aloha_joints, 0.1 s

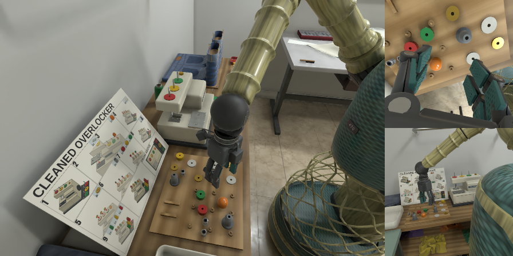R joints 132 -5 48 91 -37 -57 107, 681 205 105, -1 -1 -100, -72 -70 1, 65. Torso joints 469. Base. Camera 750 582 617, 4 -75 -66, -100 -5 0
[2.311, -0.086, 0.831, 1.590, -0.647, -0.994, 1.874, 0.58, 0.469, 0.000, 0.000, 0.000]

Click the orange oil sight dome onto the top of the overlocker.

[2.285, -0.131, 0.864, 1.560, -0.667, -0.991, 1.838, 0.58, 0.470, 0.000, 0.000, 0.000]
